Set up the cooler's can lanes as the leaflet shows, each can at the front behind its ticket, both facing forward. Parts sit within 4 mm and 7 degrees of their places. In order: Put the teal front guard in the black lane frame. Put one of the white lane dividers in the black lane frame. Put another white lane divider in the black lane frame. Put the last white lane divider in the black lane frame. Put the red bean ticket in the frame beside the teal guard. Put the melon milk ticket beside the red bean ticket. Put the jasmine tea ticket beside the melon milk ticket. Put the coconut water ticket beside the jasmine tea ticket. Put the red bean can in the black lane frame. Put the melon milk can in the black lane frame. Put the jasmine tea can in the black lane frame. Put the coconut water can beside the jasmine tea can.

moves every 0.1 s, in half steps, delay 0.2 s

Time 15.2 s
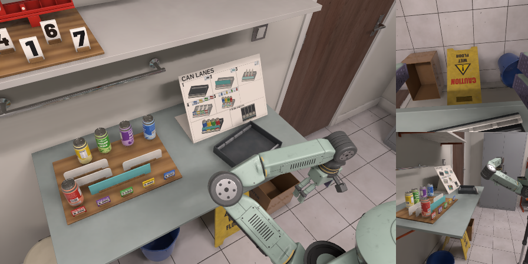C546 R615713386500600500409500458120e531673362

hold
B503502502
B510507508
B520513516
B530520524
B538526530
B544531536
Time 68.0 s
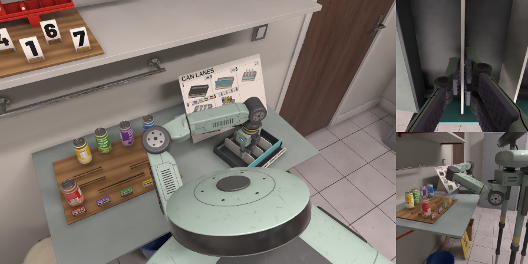C546 R561726437499600500574500567009e478677406

hold
hold
hold
hold
hold
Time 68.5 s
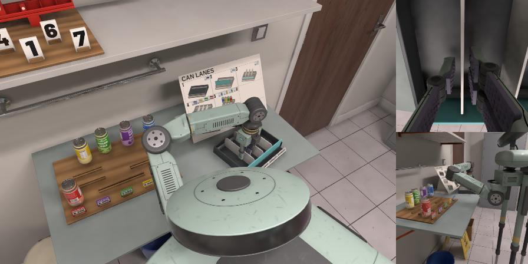C546 R562726437499600500574500567017e478677406

hold
hold
hold
hold
R498476499
R496452499500502500500
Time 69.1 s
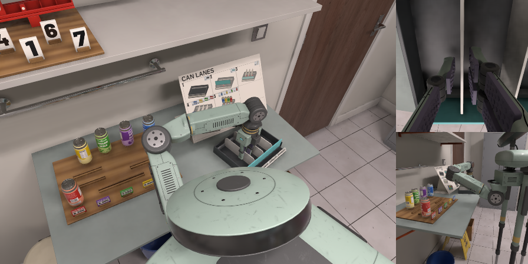C546 R562725437499600500574500567017e478676406

R487440490500508500500
R471440480502512501500
R445450466504518501500e454488469
R424464451503522503497e434498461
R415480443503524503497e423508455
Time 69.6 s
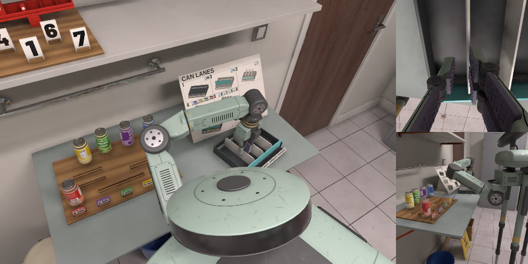C546 R558714435499600501577500564017e476672403

R410490439503526503500e417516448
R408498439503528503497e416528446
R406502438503530503497e419530438
R410504439503532503500e420514418
R408504439505534504500e420502396
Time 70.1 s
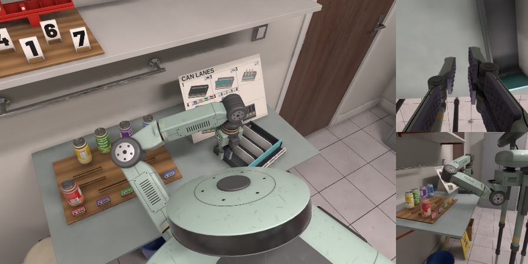C546 R536708421498600506590499544014e455675390

R408504439505532504500e427508390
R409506437505534504500e431512374
R409506437506536502500e440512356
R411504437504536501500e451516346
R411504437504536501500e463524340
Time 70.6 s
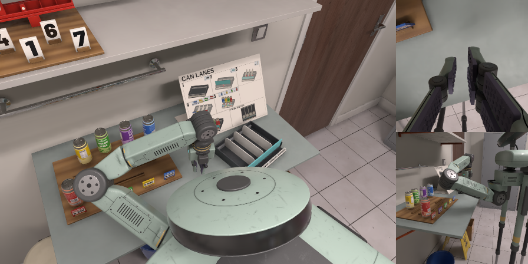C546 R511709404498599512599500515014e434678362

R409504437506536500500e478536337
R412504438506536500500e491542340
R411506437504536500500e507548344
R412506438504536500500e523548352
R412504440505536498500e535546366
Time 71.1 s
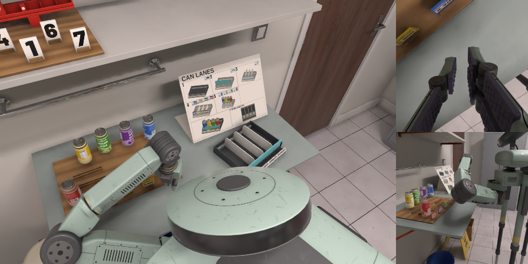C546 R487710388503598518598500482014e425687319

R410504439505536498500e544542376
R411504442504536500500e549528397
R410504446504534500500e553514409
R404506448505534498500e551508425
R401506451503534497500e545496440
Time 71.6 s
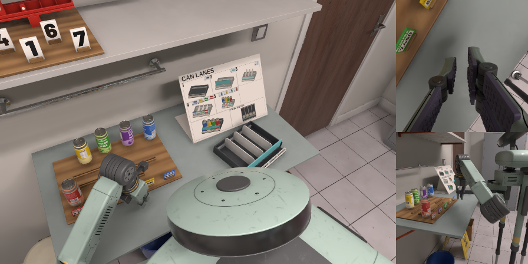C546 R463711372512597521587500450014e435699284

R398506458503532497500e537476459
R396506468503530499500e528458477
R394508480503528499500e514452497
R400510504503526499500e498440521
R405510523503524499500e486434542
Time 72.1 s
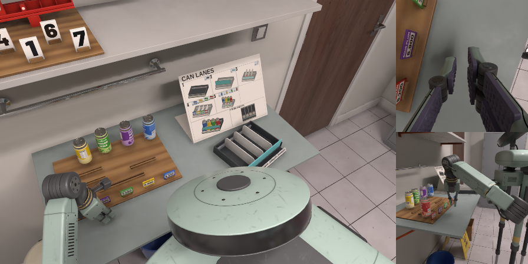C546 R437713359523595520568499427014e446696270

R406510537503522499500e465460562
R412512545502518501500
R436516537500512500500
R464516527500508500500
R483510515
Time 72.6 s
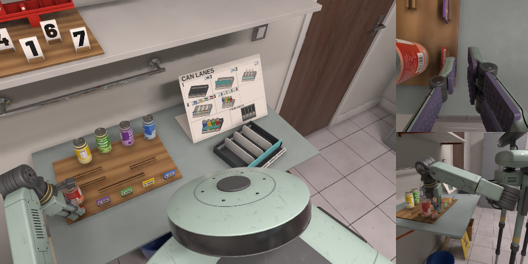C546 R411715365530594517551500414014e439686282

hold
hold
R500500500499500502500
R500502500
R502510501
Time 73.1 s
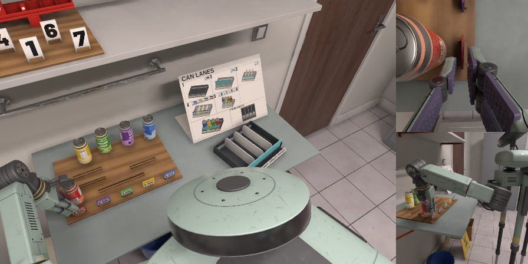C546 R406718368531594516548500412014e436687287

R504520501501500503500
R502526501
R500524500500500500500
R500514500
hold
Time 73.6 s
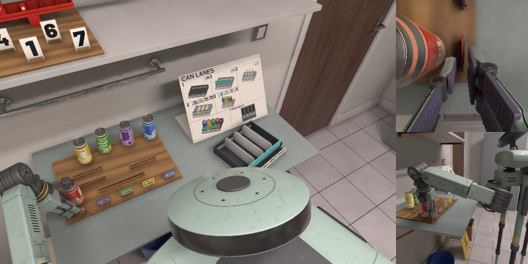C546 R407721368529594516547501412014e436689285

R500500500
R500500500500500500486
hold
hold
hold
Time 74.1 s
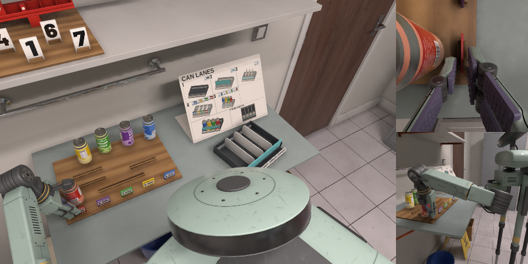C546 R407723368529594516547500412012e436690285

hold
hold
hold
hold
R498484499
R502468501
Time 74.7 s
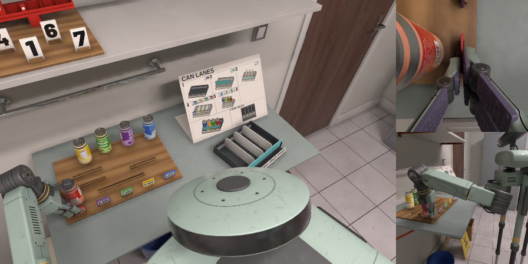C546 R407723368529594516547500412002e436690285

R516458498
R535456492
R559454486
R580454486e533470466
R595460494500498500500
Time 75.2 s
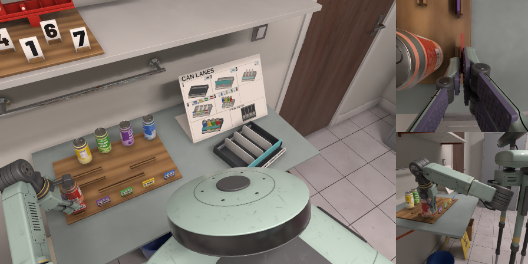C546 R410715367529594516547500412002e438686285

R599470504
R604478515499496497500
R603484523500494496500e521476489
R606488531501494496500e519474495
R605490534501496498500e516470502
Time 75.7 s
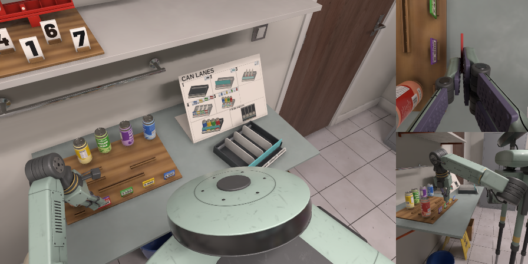C546 R435706367528595516549501413002e446679277

R601492537501496498500e497486514
R603492538501494498500e478502524
R603494540501494496500e467508536
R604494541501494496500e459508551
R606496543501492498500e459500561
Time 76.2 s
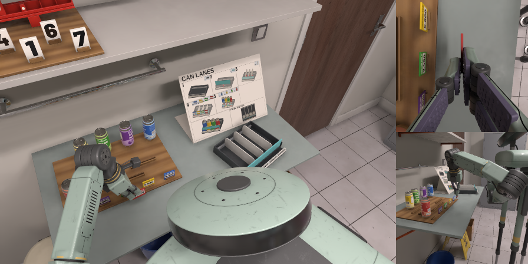C546 R463703376527595518554500416002e447674279

R601496544501492498500e458496574
R601496544501494498500e453500593
R603498544501494496500e452504612
R603498544501494496500e460498624
R602498546501494498500e473490635
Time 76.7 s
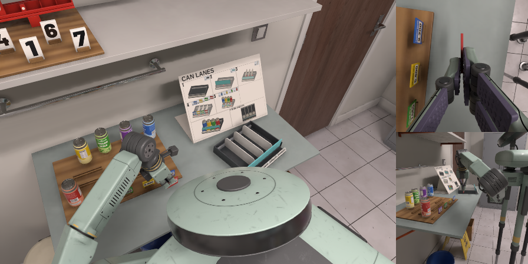C546 R490702386526595519559500419002e437673297

R602498546501494498500e488486641
R604500547501494498500e500488650
R600500545503494499500e515490650
R602500546503494499500e529490651
R602500546501494498500e544496652
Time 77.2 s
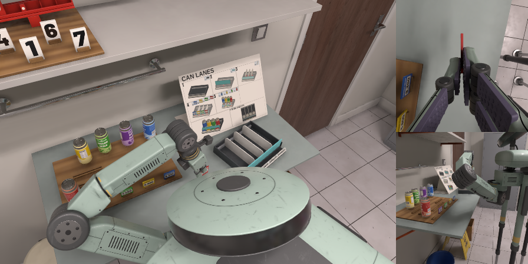C546 R517702398526594521564500423002e432669334

R601502548501494498500e554504648
R601504550e566514644
R599504549503498499500e576524637
R599506549e587534630
R601508550501498498500e596536619
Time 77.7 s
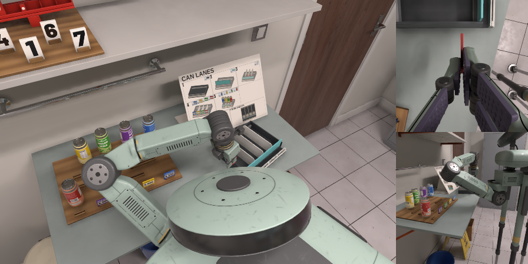C546 R544702410525594522567500426002e445669373

R598512551e593524592
R597514553e596526580
R595518554e591522563
R592524557e587510547
R590530561e584506537
